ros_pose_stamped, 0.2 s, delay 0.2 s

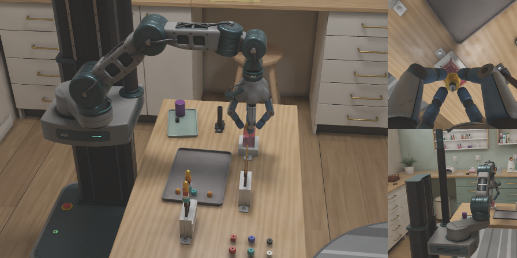R 210 592 895, 0 -1 -100, -100 -7 0, 34, tips 0 -27 158, 27 0 158, 0 27 157, -26 0 158. Base. Camera 1625 595 1791, -83 -10 -54, -11 99 -2
pose: {position: {x: 0.2100, y: 0.5920, z: 0.8946}, orientation: {x: 0.731, y: -0.682, z: 0.001, w: 0.002}}
gripper: {position: 0.0343}
thumb: {thumb_x: 0.0000, thumb_y: -0.0265, thumb_z: 0.1576}
index: {index_x: 0.0270, index_y: 0.0000, index_z: 0.1580}
middle: {middle_x: 0.0000, middle_y: 0.0268, middle_z: 0.1575}
ring: {ring_x: -0.0261, ring_y: 0.0000, ring_z: 0.1577}
base: {forward: 0.0000, left: 0.0000, turn_left: 0.000}

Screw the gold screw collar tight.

pose: {position: {x: 0.2096, y: 0.5917, z: 0.8953}, orientation: {x: 0.957, y: -0.291, z: 0.002, w: 0.002}}
gripper: {position: 0.0341}
thumb: {thumb_x: 0.0000, thumb_y: -0.0272, thumb_z: 0.1577}
index: {index_x: 0.0266, index_y: 0.0000, index_z: 0.1578}
middle: {middle_x: 0.0000, middle_y: 0.0267, middle_z: 0.1575}
ring: {ring_x: -0.0264, ring_y: 0.0000, ring_z: 0.1569}
